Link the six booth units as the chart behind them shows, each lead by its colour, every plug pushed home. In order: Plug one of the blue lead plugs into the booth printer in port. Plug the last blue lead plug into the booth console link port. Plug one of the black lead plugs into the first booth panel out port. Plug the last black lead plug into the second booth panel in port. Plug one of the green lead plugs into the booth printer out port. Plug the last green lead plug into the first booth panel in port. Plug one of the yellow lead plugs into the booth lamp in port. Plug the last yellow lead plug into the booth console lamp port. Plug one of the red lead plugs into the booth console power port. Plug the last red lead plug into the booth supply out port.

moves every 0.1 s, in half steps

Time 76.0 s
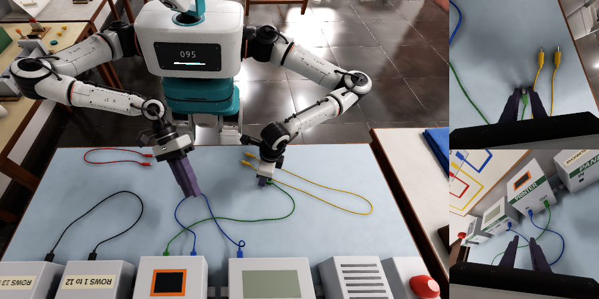C555 R475661324536566435428564525030e379595377 L533693353500600500531500595025e596619393

hold
L500500500500500500475
hold
hold
hold
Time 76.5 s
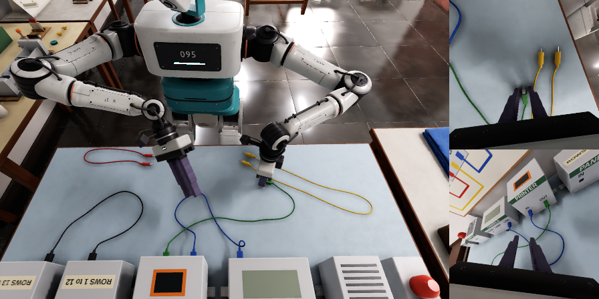C555 R475661324536566435428564525030e379595377 L533693353501600500531499595025e596619393

hold
hold
hold
hold
L500470500
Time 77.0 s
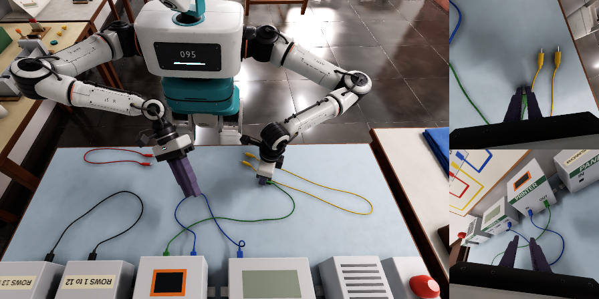C555 R475661324536566435428564525030e379595377 L533692353501600501531499595013e596619393

L497442497503496501500
L474432482512478498500
L446436465524458495500
L426452454531446497500
R500500500 L420472450534440500500
